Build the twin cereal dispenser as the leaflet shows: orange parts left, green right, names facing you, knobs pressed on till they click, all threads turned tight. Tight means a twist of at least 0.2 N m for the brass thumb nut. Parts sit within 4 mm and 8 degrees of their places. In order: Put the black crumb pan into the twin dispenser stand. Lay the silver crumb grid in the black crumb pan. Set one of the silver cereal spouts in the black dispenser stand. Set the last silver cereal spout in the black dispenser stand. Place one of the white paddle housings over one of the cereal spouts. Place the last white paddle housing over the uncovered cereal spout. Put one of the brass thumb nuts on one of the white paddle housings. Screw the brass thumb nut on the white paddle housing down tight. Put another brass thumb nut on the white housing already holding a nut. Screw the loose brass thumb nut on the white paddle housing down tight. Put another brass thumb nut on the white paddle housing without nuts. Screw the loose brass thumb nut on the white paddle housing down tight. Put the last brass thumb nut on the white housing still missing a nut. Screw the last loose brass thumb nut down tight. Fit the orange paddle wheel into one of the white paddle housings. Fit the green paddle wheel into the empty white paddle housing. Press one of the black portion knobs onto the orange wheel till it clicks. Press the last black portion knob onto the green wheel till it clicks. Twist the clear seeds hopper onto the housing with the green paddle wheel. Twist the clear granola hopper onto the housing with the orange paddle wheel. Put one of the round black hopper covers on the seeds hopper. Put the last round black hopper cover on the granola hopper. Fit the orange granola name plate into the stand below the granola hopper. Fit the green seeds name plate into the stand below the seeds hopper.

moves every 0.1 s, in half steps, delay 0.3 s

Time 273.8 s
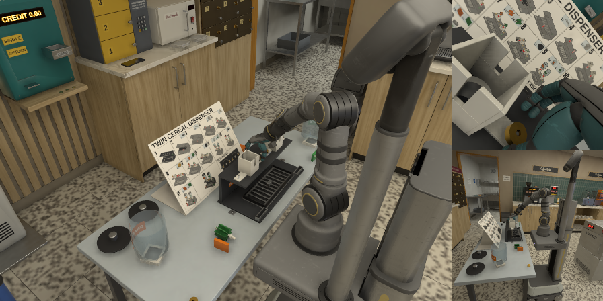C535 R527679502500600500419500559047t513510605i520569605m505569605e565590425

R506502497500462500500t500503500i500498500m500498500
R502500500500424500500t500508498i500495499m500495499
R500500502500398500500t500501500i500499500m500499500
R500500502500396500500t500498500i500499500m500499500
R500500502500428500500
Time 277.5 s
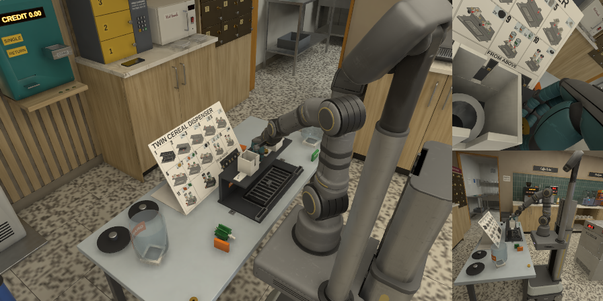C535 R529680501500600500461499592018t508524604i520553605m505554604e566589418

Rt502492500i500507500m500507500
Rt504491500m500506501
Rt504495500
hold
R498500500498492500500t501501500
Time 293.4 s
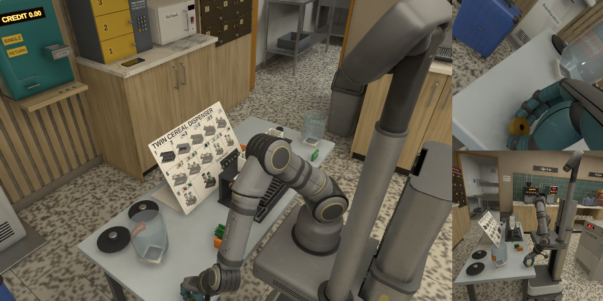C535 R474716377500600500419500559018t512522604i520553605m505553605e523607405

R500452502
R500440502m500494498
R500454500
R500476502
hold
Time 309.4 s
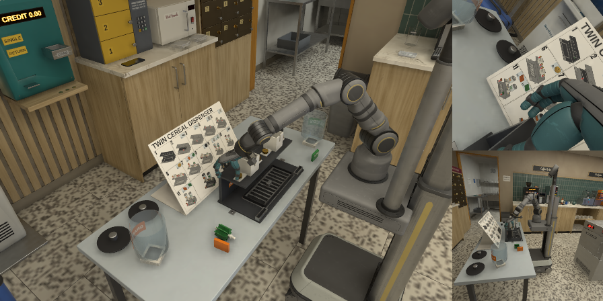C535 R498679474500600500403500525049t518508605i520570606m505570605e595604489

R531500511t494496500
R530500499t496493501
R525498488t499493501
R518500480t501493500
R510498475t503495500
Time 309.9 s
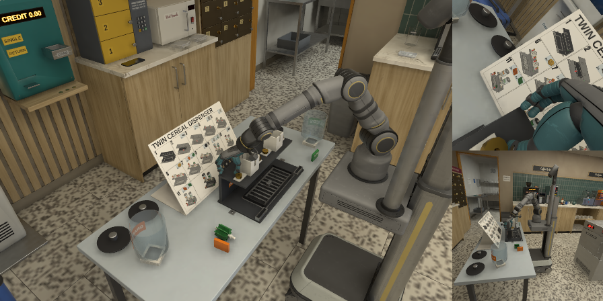C535 R502679479500600500403500525042t509516604i520570606m505570605e599601491

R498498474
R488498477t505499500
R481500484t505501500
R475500494t505504500
R472500504t503505501
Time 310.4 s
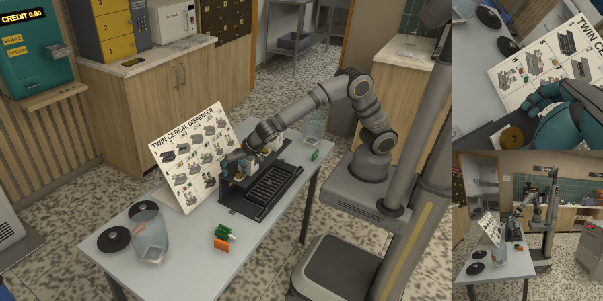C535 R505679474500600500403500524053t508505604i520570606m505570605e600600489

R473498514t502507501
R478498524t499507500
R487498531t497507500
R501500534t495506500
R515500533t493503500
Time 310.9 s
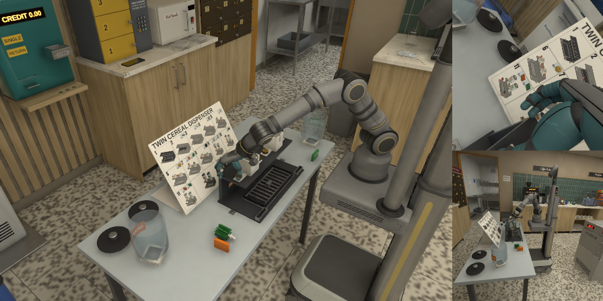C535 R499679473500600500403500525052t517506605i520570606m505570605e595603489

R526500522t492500500
R531500511t493496500
R530502499t495493500
R527500490t497491500
R520500480t500490500
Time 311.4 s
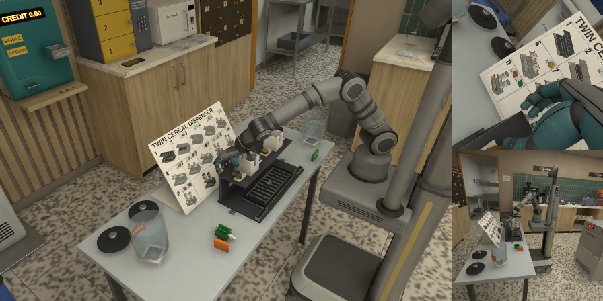C535 R500679479500600500403500525040t513517604i520570606m505570605e598601491

R512500473t502491500
R500500474t504495500
R490500477t506498500
R481498486t505501500
R475498492t505504500
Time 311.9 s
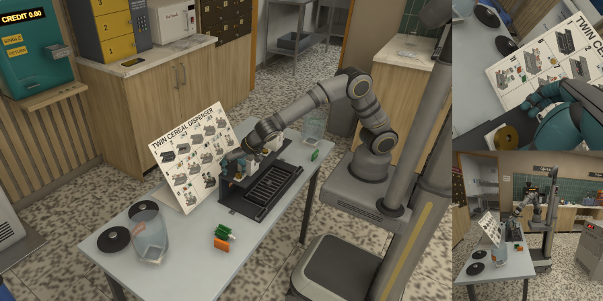C535 R505679476500600500403500524052t508506604i520570606m505570605e600600489

R474500504t503505500
R473500514t501506500
R478500524t499507500e485510517
R487498531t497508501
R501498536t495507501
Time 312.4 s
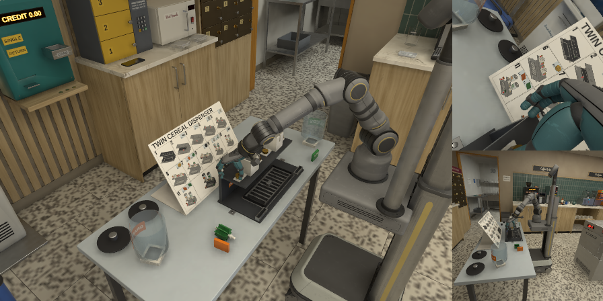C535 R500679473500600500403500524054t516503604i520570606m505570605e596603489

R515500535t492505500
R526500522t491501500
R531502511t492497500
R530500499t495494500
R529500489t497492500
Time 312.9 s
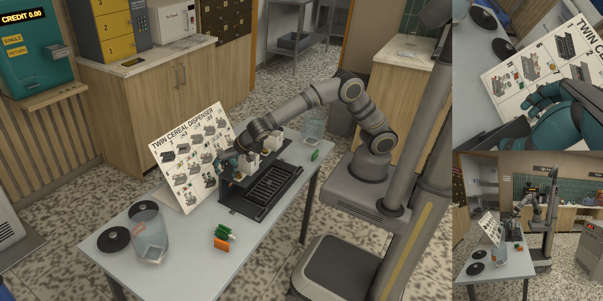C535 R499679478500600500403500525041t515516604i520570606m505570605e597602492

R528500479t500491500
R528500474t502491500
R518500478t504494500
Rt504497500
R502498500t503501500
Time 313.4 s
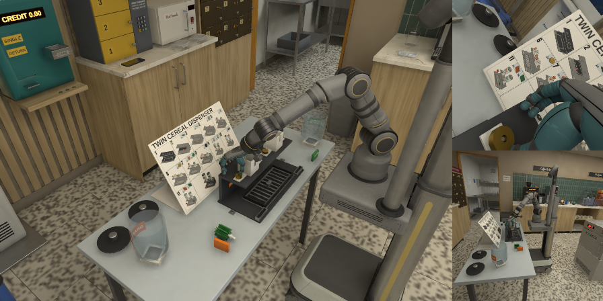C535 R505679477500600500403500524047t507510604i520570606m505570605e601599491

hold
Rt501503501
R500498500
R488500495t501501500
R475500490
R467500491
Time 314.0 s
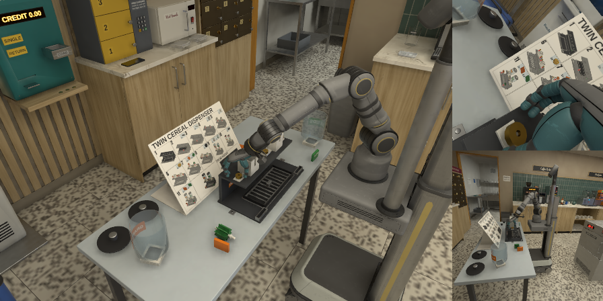C535 R507679474500600500403500524049t512509605i520570606m505570605e602599490

R469500495t500501500
R470498505
R471498515t499506500
R478498526
R487498533t497508500
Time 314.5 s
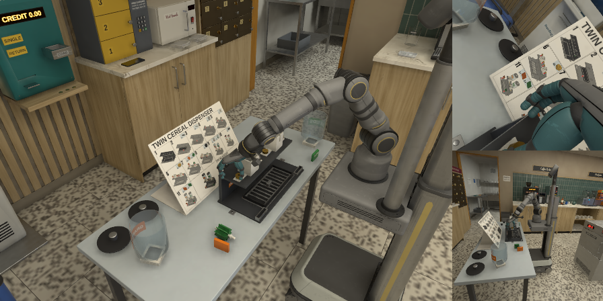C535 R501680472501600500403501524053t514504604i520570606m505570605e597603489

R501500536t495506500
R515500535t492504500
R526500522t492500500
R531500511t493497500
R530500499t496494500
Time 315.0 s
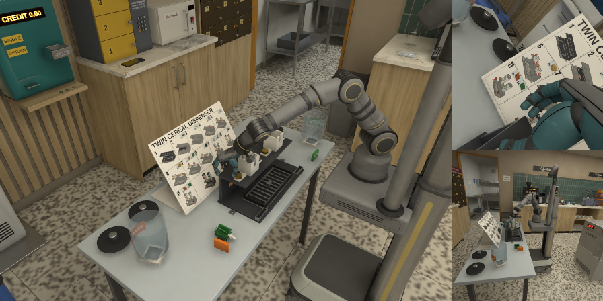C535 R499679478500600500403500525042t515515604i520570606m505570605e596603491

R527498490t499493500
R526500480t501493500
R526498474t503495500
R518500480t504496500
Rt504500500
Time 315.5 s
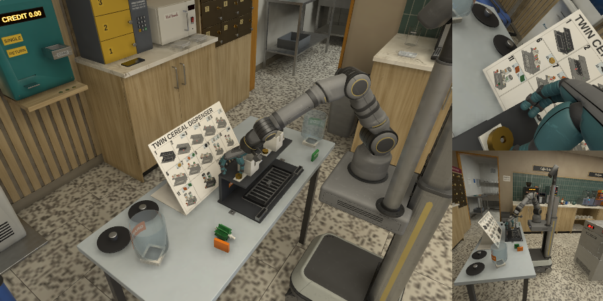C535 R505679477500600500403500525048t507510604i520570606m505570605e600600491

R502500500
hold
R500498502t501501500
Rt500504500i500497500m500498500
R504498502t500504500i499499500m500499500
R508500501t500508500i499497500m500497500
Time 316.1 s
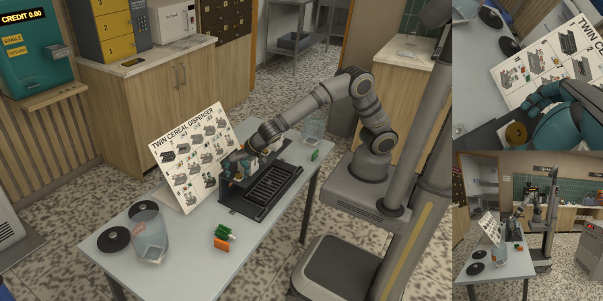C535 R507680474500600500403500524049t513508604i520570606m505570605e602599490

R512500501t500504500i500496500m500496500
R510500501500494500500t500503500i500495500m500495500
R508500501500468500500t500503500i500498500m500498500
R504500502500440498500t500501500i500499500m500499500
R502500502498420498500t500503500i500497500m500499500
R498498502498418500500t500499500i500499500
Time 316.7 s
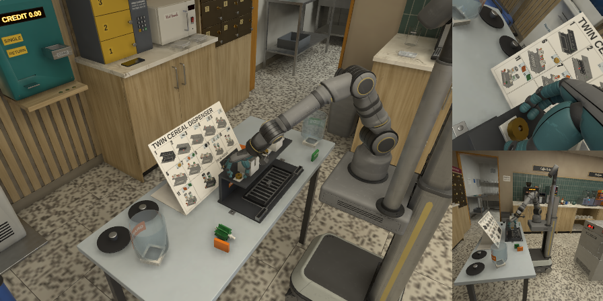C535 R509680474500600500402500522037t513515604i520564606m505565605e603598491

R498496502498442502500
R498496502498470502500
hold
hold
hold
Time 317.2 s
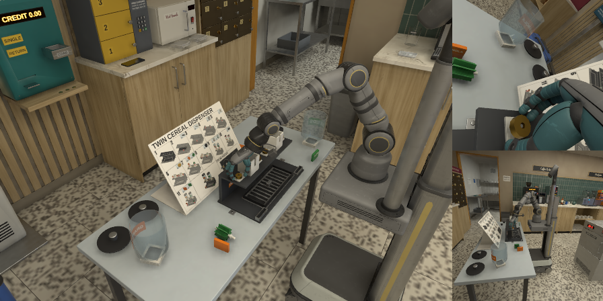C535 R509680474500600501404501471035t513516604i520563606m505564605e601600505

hold
hold
hold
R502498502
Rt500499500
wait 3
Rt499502500i500496499m500498500
Rt500508500i500491500m500492500
Rt500511500i500489500m500489500
Rt501510498i500496499m500496499
R500500502t502522492i499490496m500491496
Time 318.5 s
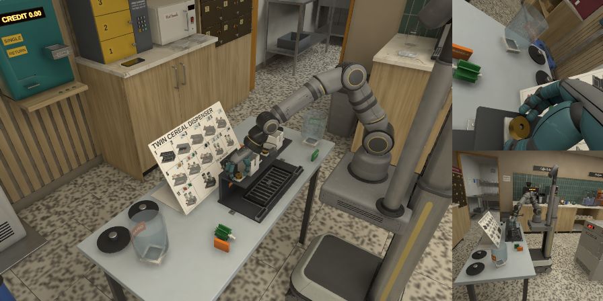C535 R509680474501600500405501469033t513516604i520561605m505562605e601600505

Rt503531485i498485493m499487493
R500498502500506500500i498484494
R500500502500536500500t504531484i497483494m499486494
R500500502500572500500t504532484m500486494
R498498500500602500500
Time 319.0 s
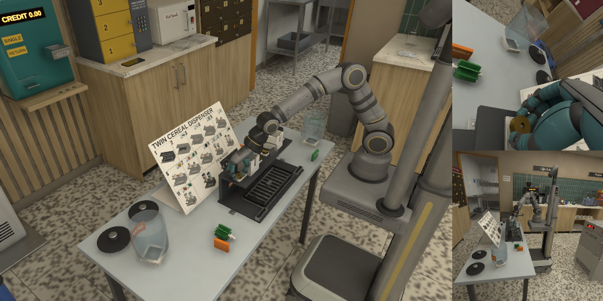C535 R509680474501600500405501469016t513526603i521554604m505554603e601600505

R498498502500616502500i496482493
R496498502502622502500
R496498504502622502500e464536435
R498498504502594502500
R498498504502552502500
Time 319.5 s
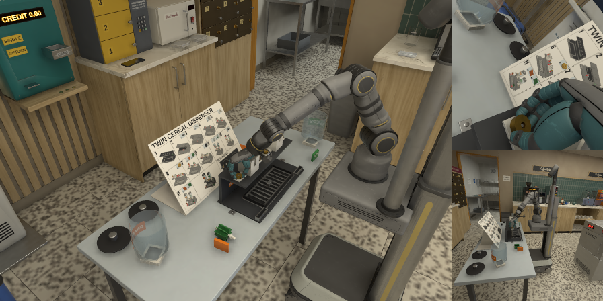C535 R510680474501600499405502532015t513527603i521555605m504554603e602599486

hold
R499498506502504500500
hold
hold
Rt504530486i498484494m500489495
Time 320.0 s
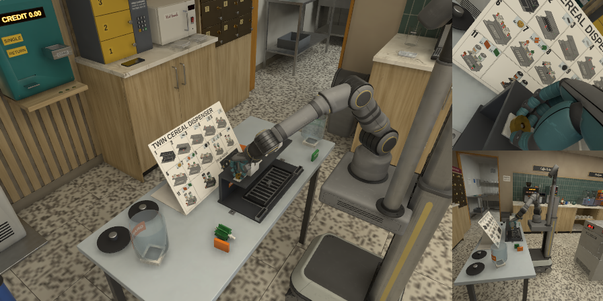C535 R509680474500600499433501574015t512526603i520554605m504553604e598603480

Rt502514495i499493498m500495498
Rt500499500i499500500m501500500
Rt500499500i499501500m500501500
R500498504t500499500i499502500m500502500
Rt500500499i500503500m500503500
Rt500498499i500504500m500504500
Rt500493500i500507500m500507501
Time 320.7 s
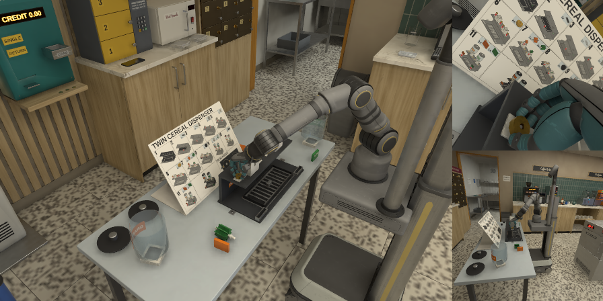C535 R509680474500600500433500574020t513522604i520556605m504555604e598604480

Rt500492500i500505500m501505501
Rt500495501i500502500
Rt500499501m501501501
R500500502500470500500
R500500502498428500500m500501500
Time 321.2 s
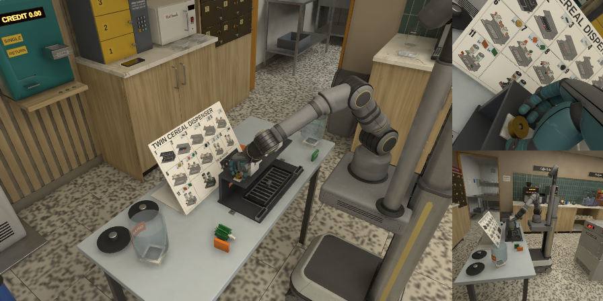C535 R509680474500600500433500574034t513515604i520562605m505561605e598604480

R500498502498394500500i500500501
R502498502498380500500
R500500502498380500500
R500500502498384500500
R498494504498408502500
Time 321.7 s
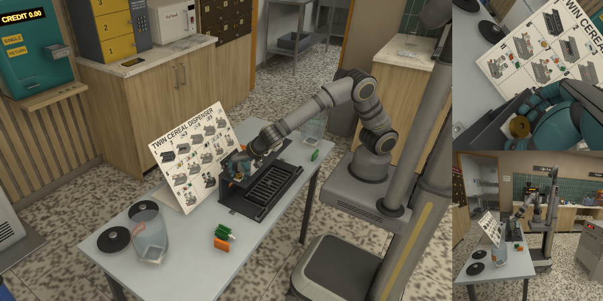C535 R509680474501600500404501529034t513516605i520562606m505563605e603599488

R498492504498446504500
R498494502496478502500
hold
R500498502t500506500i500493500m500495501
Rm500489501
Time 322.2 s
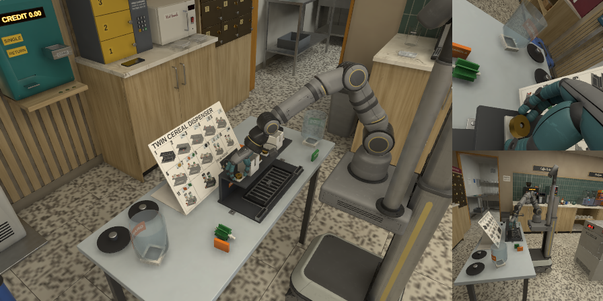C535 R509680474500600501405500470033t513516605i520562606m505563605e602599504

Ri500493500m500490500
R500498502500500500500t500505499i500494499
Rt500505500m500498499
Rt500508498i499495499m500495498
Rt502522492i498488496m499487494
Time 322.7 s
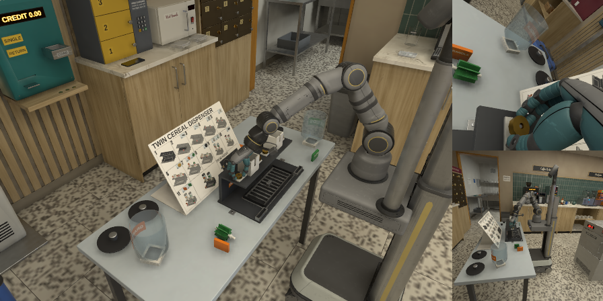C535 R509680474500600500405500469020t513522605i521554606m505554606e602600505

Rt504535483i497481492m499481490
R502500502500520500500
R502502500500556498500t505532484i496481492m498482491
R504500498500588498500t506529487i496483494m496484493
R504498498500610500500t507525490i496485495m496486494
R502498500502620502500t508522492i497487496m496487495e493512414
